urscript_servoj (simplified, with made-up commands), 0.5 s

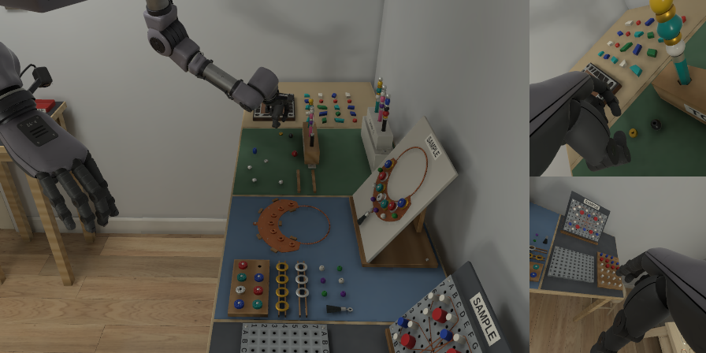R joints -17 71 133 38 -62 46, 430 -399 373, 0 0 -100, 100 0 0, 96, tips 15 -12 123, 26 105 124, 5 106 125, -16 106 122, -40 102 103. L joints -13 18 78 -21 -74 111, 270 523 39, 0 4 -100, 18 -98 -4, 11, tips 15 -28 109, 22 -65 110, 5 -43 74, -11 -40 66, -27 -38 59. Torso joints 783. Base. Camera 942 -742 777, -42 72 -55, 87 49 -1
right: servoj([-0.3029, 1.2338, 2.3157, 0.6714, -1.0850, 0.8083])
right: rq_move(0)
right: set_thumb([0.015, -0.012, 0.123])
right: set_index([0.026, 0.105, 0.124])
right: set_middle([0.005, 0.106, 0.125])
right: set_ring([-0.016, 0.106, 0.122])
right: set_little([-0.040, 0.102, 0.103])
left: servoj([-0.2342, 0.3221, 1.3580, -0.3623, -1.2962, 1.9343])
left: rq_move(226)
left: set_thumb([0.015, -0.028, 0.109])
left: set_index([0.022, -0.065, 0.110])
left: set_middle([0.005, -0.043, 0.074])
left: set_ring([-0.011, -0.040, 0.066])
left: set_little([-0.027, -0.038, 0.059])
set_torso([0.783])
set_base([0.000, 0.000, 0.0000])

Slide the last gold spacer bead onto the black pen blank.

left: servoj([-0.2128, 0.3079, 1.2931, -0.3823, -1.2532, 1.9489])
left: rq_move(225)
